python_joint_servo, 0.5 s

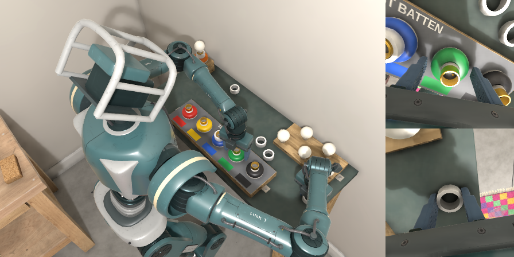R joints 70 70 -92 101 -102 71 -146, 416 -374 14, 1 0 -100, 0 -100 0, 39. L joints 84 -1 -103 93 -97 77 -69, 348 -91 54, 0 0 -100, 26 -97 1, 74. Torso joints 392. Base. Camera -130 -609 1195, 30 50 -81, 76 -64 -11
right.servo_j([1.225, 1.218, -1.609, 1.766, -1.773, 1.237, -2.556])
right.gripper.move(0.039)
left.servo_j([1.464, -0.022, -1.799, 1.625, -1.696, 1.348, -1.205])
left.gripper.move(0.074)
torso.move(0.392)
base.move(0.000, 0.000, 0.000)

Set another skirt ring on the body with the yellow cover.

right.gripper.move(0.031)
left.servo_j([1.485, -0.055, -1.749, 1.385, -1.627, 1.379, -1.375])
left.gripper.move(0.057)
